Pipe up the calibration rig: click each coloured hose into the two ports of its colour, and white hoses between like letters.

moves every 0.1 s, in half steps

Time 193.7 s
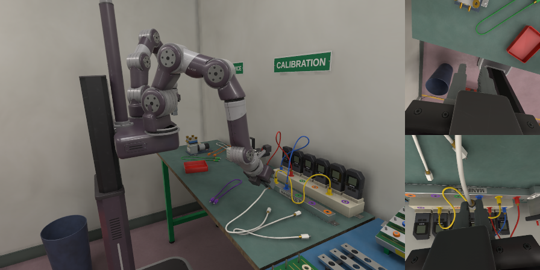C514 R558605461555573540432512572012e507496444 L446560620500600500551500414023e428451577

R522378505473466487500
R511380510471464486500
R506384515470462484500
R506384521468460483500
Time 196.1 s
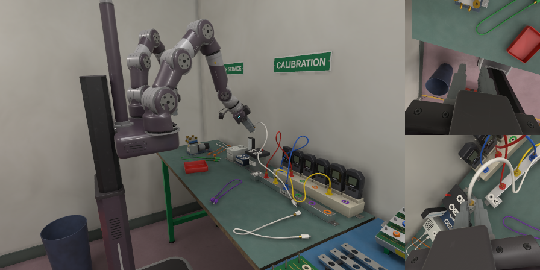C514 R553569530559579518490529405012e495462498 L446560620500600500551500414023e428451577

R531564590471464484500
R537564588473466485500
R541574581475468487500
R540578566480472489500
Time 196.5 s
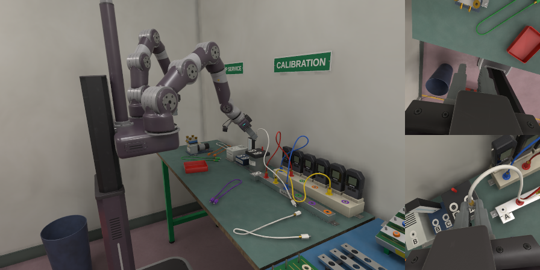C514 R561584549563576516516507402012e501481514 L446560620500600500551500414023e428451576

R531568540488482492500
R521548519496492494500
R511522506
hold
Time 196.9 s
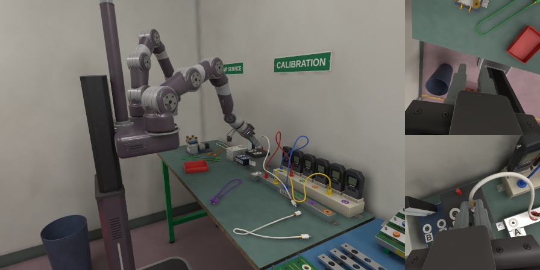C514 R566596555564575516525500403012e504493519 L446560620500600500551500414023e428451576

hold
hold
hold
hold
R501498496
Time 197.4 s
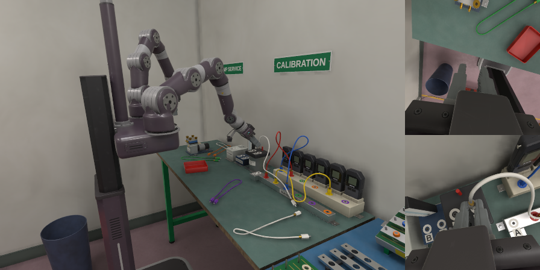C514 R566596555564575516525500403012e504493519 L446560620500600500551500414023e428451576

hold
R499498496
hold
hold
R499508496497498497500
